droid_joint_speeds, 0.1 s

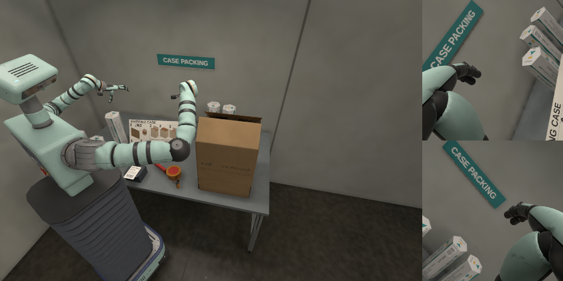R joints 64 66 -35 91 98 -61 22, 589 -237 650, 36 22 -91, 77 48 42, 81, tips 12 -31 89, 17 110 90, 4 111 90. L joints 29 61 -7 121 77 -92 57, 481 300 536, 26 0 -97, -95 18 -26, 81, tips 13 31 89, 18 -110 90, 3 -110 91. Torso joints 448. Base. Camera -146 -881 1157, 63 44 -64, 57 -82 0

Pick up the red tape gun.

[0.00, 0.01, 0.00, 0.02, 0.00, 0.00, 0.01, 0.00, 0.000, 0.000, 0.000, 0.000, 0.000, 0.000, 0.000, 0.000, 0.000, -0.01, 0.01, 0.01, 0.02, 0.00, 0.00, 0.01, 0.00, 0.000, 0.000, 0.000, 0.000, 0.000, 0.000, 0.000, 0.000, 0.000, 0.000, 0.015, -0.038, 0.41]
